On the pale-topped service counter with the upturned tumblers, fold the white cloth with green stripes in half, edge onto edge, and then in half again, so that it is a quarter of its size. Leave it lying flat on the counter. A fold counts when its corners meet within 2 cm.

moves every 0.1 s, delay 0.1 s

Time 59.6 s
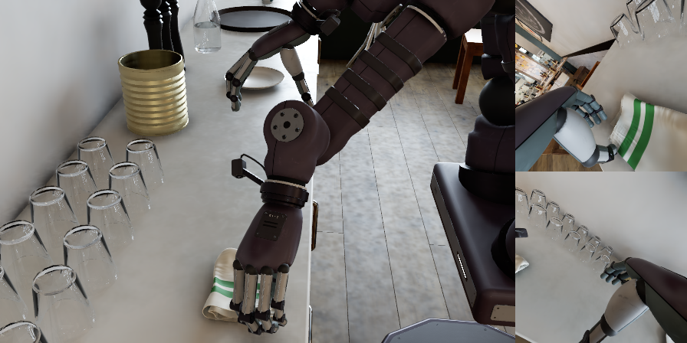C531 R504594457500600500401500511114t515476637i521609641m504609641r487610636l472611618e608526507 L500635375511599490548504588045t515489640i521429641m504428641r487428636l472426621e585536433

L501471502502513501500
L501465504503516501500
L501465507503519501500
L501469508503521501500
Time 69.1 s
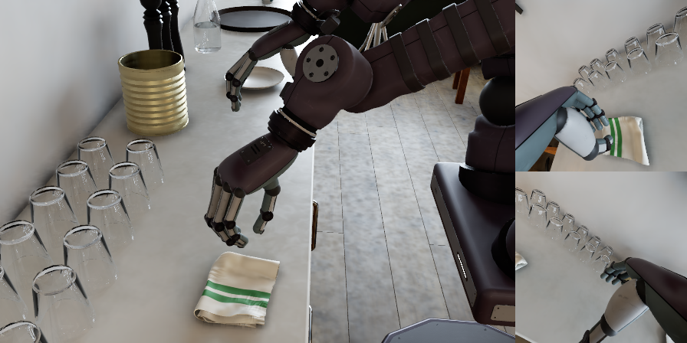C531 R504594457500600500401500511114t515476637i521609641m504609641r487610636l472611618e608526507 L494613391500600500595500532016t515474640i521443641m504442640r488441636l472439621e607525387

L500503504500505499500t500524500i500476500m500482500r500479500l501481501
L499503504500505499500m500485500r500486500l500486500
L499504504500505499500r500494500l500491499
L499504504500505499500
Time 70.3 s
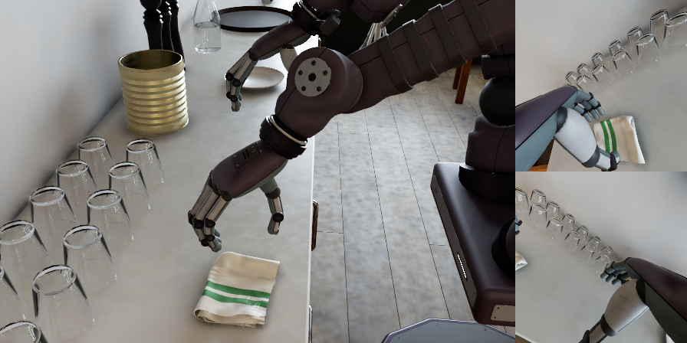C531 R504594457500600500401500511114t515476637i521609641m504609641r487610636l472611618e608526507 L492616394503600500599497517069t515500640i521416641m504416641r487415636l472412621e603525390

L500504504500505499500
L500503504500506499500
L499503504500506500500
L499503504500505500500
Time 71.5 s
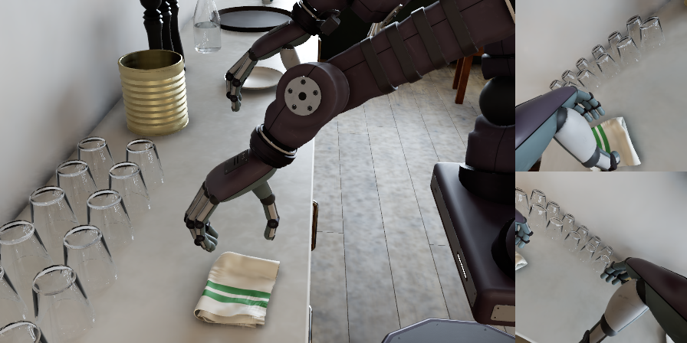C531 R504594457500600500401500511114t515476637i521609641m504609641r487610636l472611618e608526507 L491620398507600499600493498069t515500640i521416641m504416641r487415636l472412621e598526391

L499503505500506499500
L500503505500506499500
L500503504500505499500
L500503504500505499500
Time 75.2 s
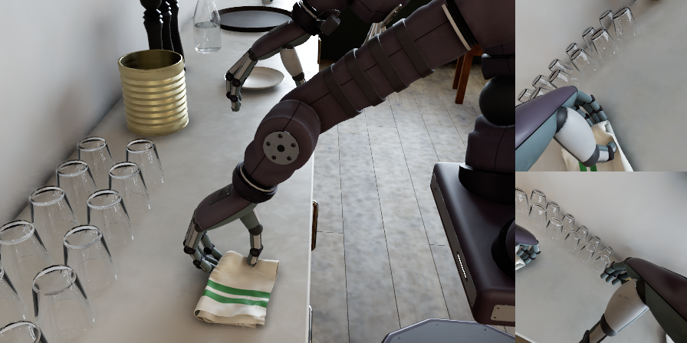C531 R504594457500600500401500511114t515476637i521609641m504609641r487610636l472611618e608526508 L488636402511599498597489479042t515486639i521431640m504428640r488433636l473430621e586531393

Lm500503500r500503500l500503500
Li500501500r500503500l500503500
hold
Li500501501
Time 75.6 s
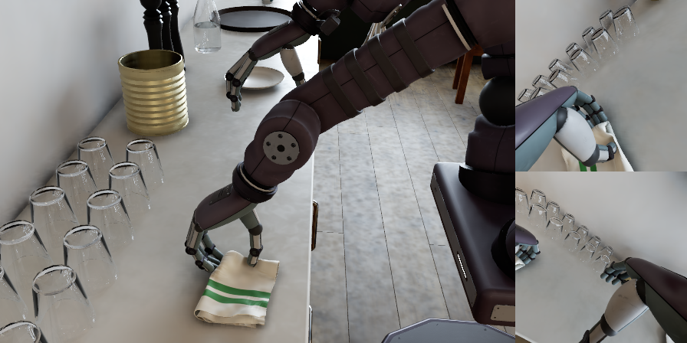C531 R504594457500600500401500511114t515476637i521609641m504609641r487610636l472611618e608526508 L488636402511599498597489479039t515487640i521433640m504432640r488437636l473434621e586531393

Lr500501500l500501500
Li500501500m500501500
L501499500500500499500
L501497500499499496500t500506501i500494501m500494501r500492501l500493502
L500495500498498492500t500519502i501478502m500479502r499475502l500478503
L500494501498497490500t500528500i500468500m500470501r500467501l500466501
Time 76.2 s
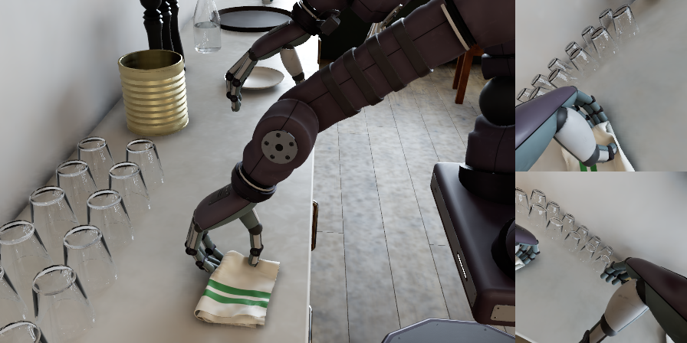C531 R504594457500600500401500511114t515476637i521609641m504609641r487610636l472611618e608526508 L488636402513599497597486480046t515490640i521429641m504428641r487433637l473430622e585531394

L500493500498497488500t500523498i500474498m500475499l500474498
L502494500498498491500t500512498i500486498r501484498
L503495501499499494500m500495499r500492498l500493498
L504496501
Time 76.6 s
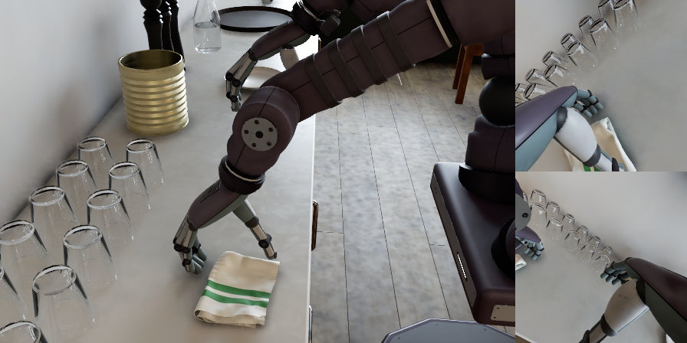C531 R504594457500600500401500511114t515476637i521609641m504609641r487610636l472611618e608526508 L488634402525597496595475483103t515517639i521399640m504399641r488401637l473400622e582532395

L504497500
L503497500
L504497500
L504498501500500501500
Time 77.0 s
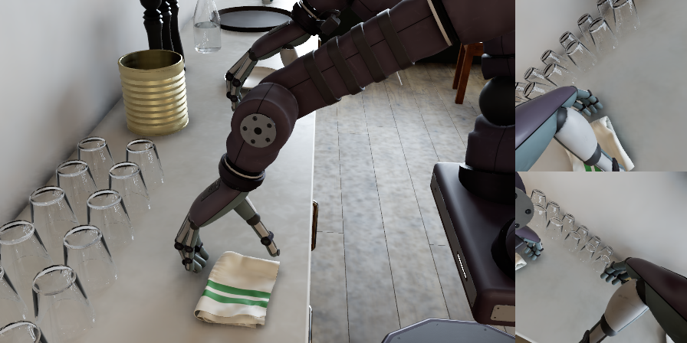C531 R504594457500600500401500511114t515476637i521609641m504609641r487610636l472611618e609526508 L489633402526596496595474483103t515517639i521398640m504399640r487398636l472395621e582532395

L505498501500500502500
L506498501500500503500
L506498501500500503500
L506499501501500503500
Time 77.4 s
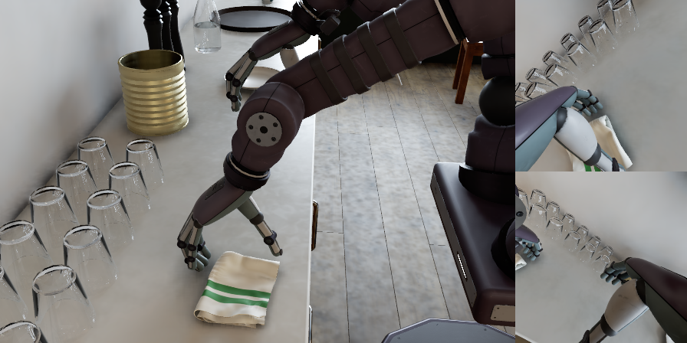C531 R504594457500600500401500511114t515476637i521609641m504609641r487610636l472611618e608526508 L491633402524597496595475483103t515517639i521398640m504399640r487398636l472395621e584531395

L506499501501500503500
L506500501501500503500
L506499501500500504500
L506500501
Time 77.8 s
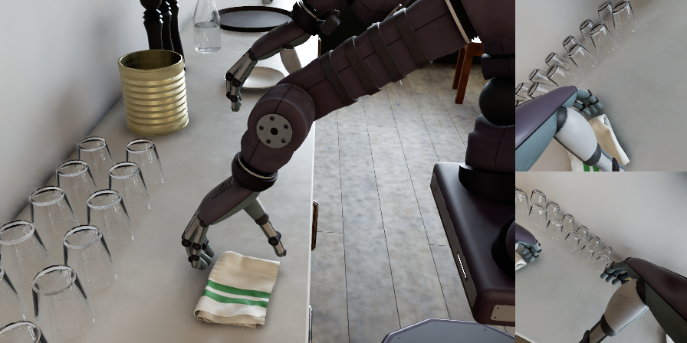C531 R504594457500600500401500511114t515476637i521609641m504609641r487610636l472611618e608526508 L492633402521598497596479483103t515517639i521398640m504399640r487398636l472395621e586530394

L506500501500500503500
L506500500501500503500
L506501500501500504500
L505502500501500505500
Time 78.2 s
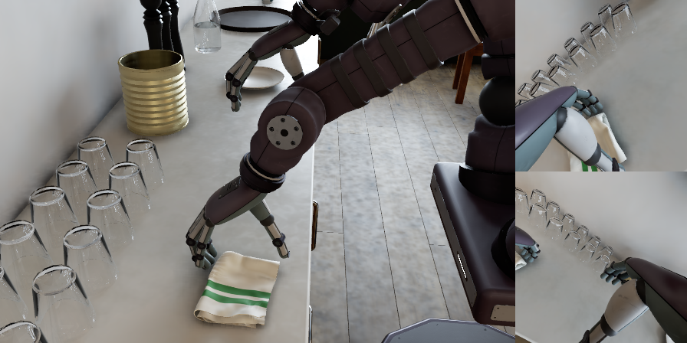C531 R504594457500600500401500511114t515476637i521609641m504609641r487610636l472611618e608526508 L493633402518598497597482483103t515517639i521398640m504399640r487398636l472395621e589529393

L504503500501499506500
L504504500501499506500
L503504500501499507500
L503504500501499507500
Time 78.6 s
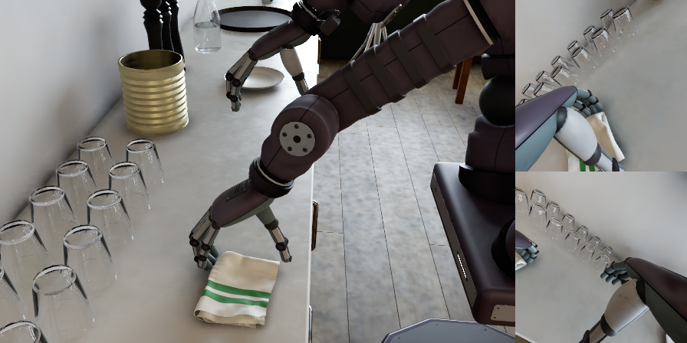C531 R504594457500600500401500511114t515476637i521609641m504609641r487610636l472611618e608526507 L494634402512599498598488483103t515517639i521398640m504399640r487398636l472395621e591529392

L503504500501499507500
L503503500
hold
hold
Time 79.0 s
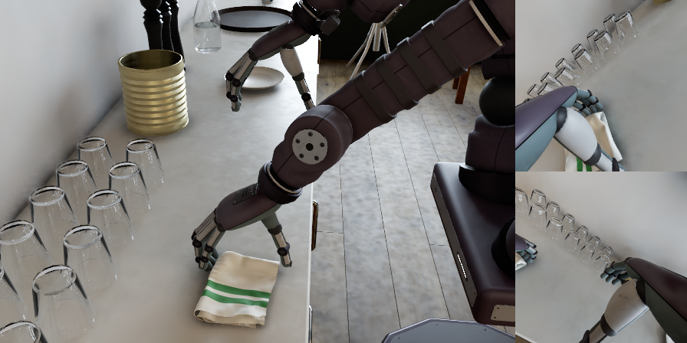C531 R504594457500600500401500511114t515476637i521609641m504609641r487610636l472611618e608526507 L494636402505600499599495484103t515517639i521398640m504399640r487398636l472395621e593528393

hold
hold
L499499500t500494500i500506500m500510500r500511500l500510500
L497499500
L496499500t500494500i500506500m500505500r500505500l500503499
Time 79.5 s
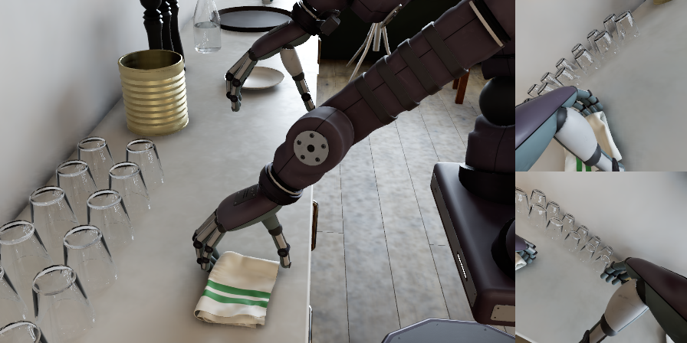C531 R504594457500600500401500511114t515476637i521609641m504609641r487610636l472611618e608526507 L494636402505600499599495484095t515513640i521402640m504404640r487404636l473402622e593528394

L496499500t500495500i500506500m500502500r500502500l500501499
L497500500t500496501i500503501r500504500l500505500
Lt500492501i500504500m500504500r500506500l500507500
L499499500t500492501i500504500m500504500l500505500
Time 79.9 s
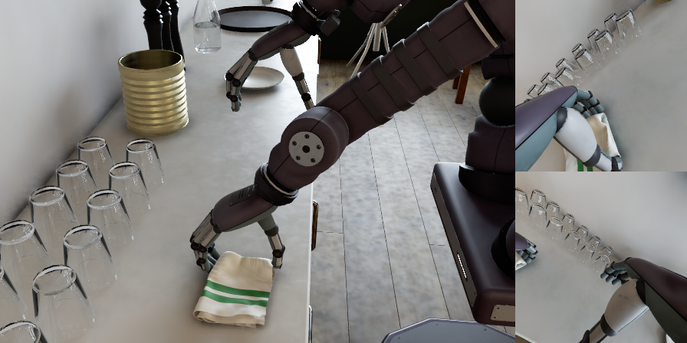C531 R504594457500600500401500511114t515476637i521609641m504609641r487610636l472611618e608526507 L492636401505600499599495484084t515507640i521408641m504408640r487410636l473408621e592528394

hold
Lt500497500i500503500m500503500r500503500l500503500
Lr500504500l500503500
Lt500501499m500502500l500503500
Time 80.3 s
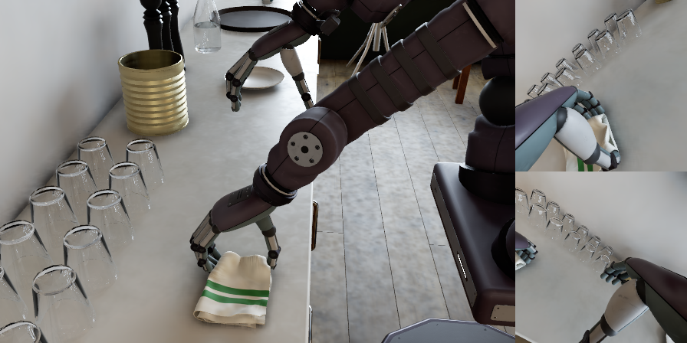C531 R504594457500600500401500511114t515476637i521609641m504609641r487610636l472611618e608526508 L492636401505600499599495484072t515500641i521412640m504413640r487414636l473412621e592528394

Lm500502500r500503500l500503500
hold
Li500501500m500502500r500503500l500502500
Lr500502500
Lt500504500i500497500m500497500r500496501l500497501
Lt500511501i500490501m500488501r500486501l500488502
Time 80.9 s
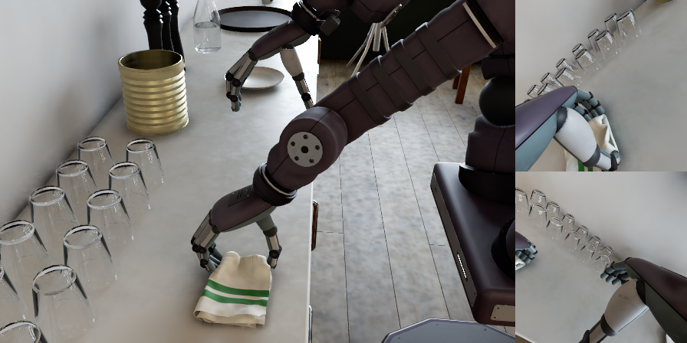C531 R504594457500600500401500511114t515476637i521609641m504609641r487610636l472611618e608526507 L492636401505600499599495484072t515501640i521413640m504416641r487419636l473416621e592528394

Lt500514500i500486500m500484500r500480500l500481500
Lt500511500i500489500m500487500r500484499l500487500
Lt500506499r500492499
Ll500497499
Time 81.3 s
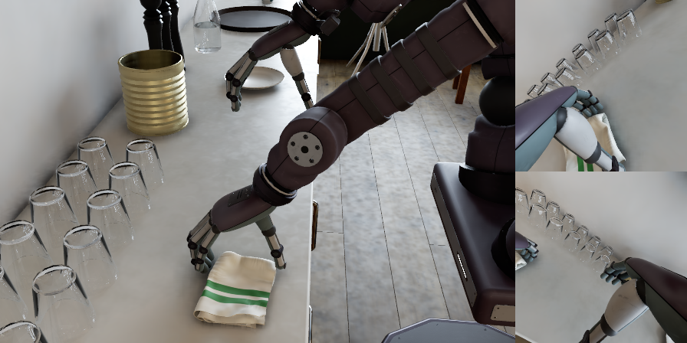C531 R504594457500600500401500511114t515476637i521609641m504609641r487610636l472611618e608526507 L492636401505600499599495484103t515517640i521399641m504399641r487398636l473397622e592528394

hold
hold
hold
L502498501
hold
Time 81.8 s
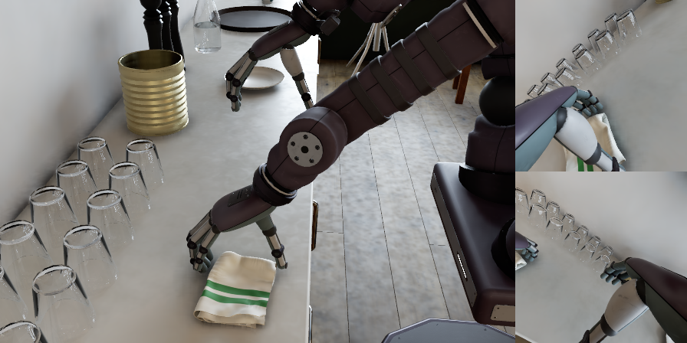C531 R504594457500600500401500511114t515476637i521609641m504609641r487610636l472611618e608526507 L492636401505600499599495484105t515518640i521398641m504398641r487397636l473395620e592528394

L502496500
L502488500
L502477500
L502465500
